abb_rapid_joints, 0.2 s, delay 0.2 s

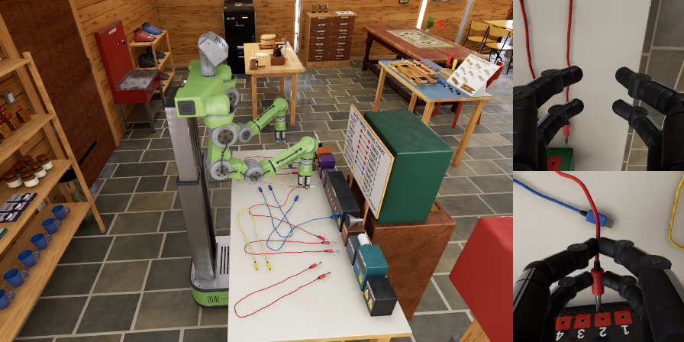R joints -18 -10 62 60 119 151 52, 471 -65 896, -5 0 -100, 11 99 0, 0, tips 18 -4 146, 18 5 147, -18 9 144, -18 -13 145. L joints 34 -20 67 67 63 -151 -61, 398 412 903, 0 0 -100, 0 100 0, 30, tips 18 23 147, 18 -23 147, -18 -23 147, -18 23 147. Torso joints 725. Base. Camera 186 -1363 1918, 2 82 -57, 100 -5 -3
T_ROB_R: MoveAbsJ [-18.0,-9.9,61.6,59.6,118.6,150.9,52.1], vmax, fine, tool0;
T_ROB_R: g_MoveTo 0.0;
T_ROB_R: Set_thumb [18.0,-4.4,146.5];
T_ROB_R: Set_index [18.4,4.8,147.2];
T_ROB_R: Set_middle [-18.4,9.5,144.5];
T_ROB_R: Set_ring [-18.4,-12.5,144.7];
T_ROB_L: MoveAbsJ [33.9,-20.1,66.9,67.0,62.6,-151.1,-61.2], vmax, fine, tool0;
T_ROB_L: g_MoveTo 30.0;
T_ROB_L: Set_thumb [18.4,23.2,146.8];
T_ROB_L: Set_index [18.4,-22.9,146.8];
T_ROB_L: Set_middle [-18.4,-22.9,146.8];
T_ROB_L: Set_ring [-18.4,22.9,146.8];
Set_torso [725.0];
Set_base [0.0,0.0,0.0];

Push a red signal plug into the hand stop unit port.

T_ROB_R: MoveAbsJ [-28.6,9.6,44.7,52.2,127.8,139.1,66.2], vmax, fine, tool0;
T_ROB_R: Set_thumb [18.1,29.7,121.2];
T_ROB_R: Set_index [18.4,-43.1,105.4];
T_ROB_R: Set_middle [-18.4,-31.9,112.2];
T_ROB_R: Set_ring [-18.4,30.5,113.1];
T_ROB_L: MoveAbsJ [33.9,-20.1,67.1,66.9,62.7,-151.2,-61.0], vmax, fine, tool0;
T_ROB_L: g_MoveTo 30.1;
T_ROB_L: Set_thumb [18.4,22.8,147.4];
T_ROB_L: Set_index [18.4,-22.6,146.9];
T_ROB_L: Set_middle [-18.4,-22.6,146.9];
T_ROB_L: Set_ring [-18.4,22.6,146.9];
Set_torso [723.9];
